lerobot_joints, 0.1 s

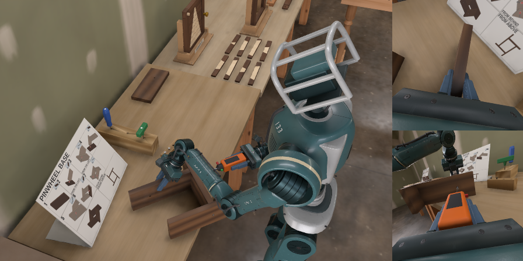R joints -31 1 7 97 -69 57 -119, 319 -130 854, 70 71 -1, 71 -70 1, 42. L joints 29 -8 -29 74 -27 -94 -107, 548 110 890, 40 42 -82, 73 -68 1, 22. Torso joints 496. Base. Camera 7 1010 2240, 27 -65 -71, -93 -36 -2
{"right_j1.pos": -30.5, "right_j2.pos": 1.4, "right_j3.pos": 7.4, "right_j4.pos": 96.5, "right_j5.pos": -68.5, "right_j6.pos": 56.6, "right_j7.pos": -118.9, "right_grip.pos": 38, "left_j1.pos": 28.5, "left_j2.pos": -8.2, "left_j3.pos": -29.4, "left_j4.pos": 74.3, "left_j5.pos": -27.0, "left_j6.pos": -93.7, "left_j7.pos": -106.9, "left_grip.pos": 20, "t1.pos": 496.2, "forward.pos": 0.0, "left.pos": 0.0, "turn_left.pos": 0.0}

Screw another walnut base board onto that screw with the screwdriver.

{"right_j1.pos": -29.6, "right_j2.pos": 0.8, "right_j3.pos": 6.3, "right_j4.pos": 96.5, "right_j5.pos": -69.5, "right_j6.pos": 55.0, "right_j7.pos": -117.7, "right_grip.pos": 29, "left_j1.pos": 27.6, "left_j2.pos": -8.5, "left_j3.pos": -29.3, "left_j4.pos": 75.0, "left_j5.pos": -25.8, "left_j6.pos": -93.6, "left_j7.pos": -107.0, "left_grip.pos": 1, "t1.pos": 496.0, "forward.pos": 0.0, "left.pos": -0.1, "turn_left.pos": 0.0}
